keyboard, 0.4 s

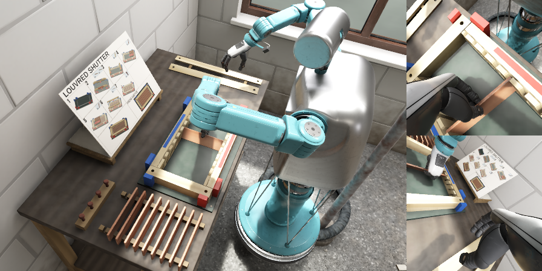R 202 917 1198, 0 100 0, -99 0 -15, 49, tips 15 14 124, 21 79 126, 4 79 125. L 70 1002 860, -25 74 -63, -24 -67 -70, 2, tips 15 -37 125, 22 -54 126, 4 -55 125. Base. Camera 1040, 5 76 65, 100 -7 0

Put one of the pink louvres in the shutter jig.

L> d1 r3 w3 z3 thumb -3 18 5 index 1 -13 4 middle -1 -8 2
